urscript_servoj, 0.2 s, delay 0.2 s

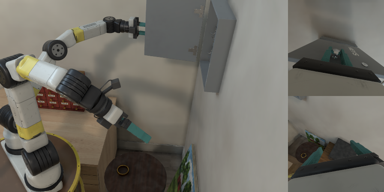R joints 90 -24 11 97 35 70 99, 308 -513 1380, 58 -35 -73, -14 -93 34, 110. L joints 11 44 17 45 67 52 3, 882 43 1394, 61 -79 0, 0 0 100, 33. Camera -103 -1005 1999, 53 60 -59, 77 -64 3
servoj([1.5646, -0.4250, 0.1854, 1.6863, 0.6162, 1.2143, 1.7284]) # right
rq_move(0) # right
servoj([0.1929, 0.7607, 0.3051, 0.7874, 1.1660, 0.9014, 0.0581]) # left
rq_move(177) # left

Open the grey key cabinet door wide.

servoj([1.5236, -0.4459, 0.2470, 1.7860, 0.5953, 1.1916, 1.7132]) # right
servoj([0.1935, 0.7547, 0.3060, 0.8007, 1.1703, 0.8896, 0.0514]) # left
rq_move(116) # left
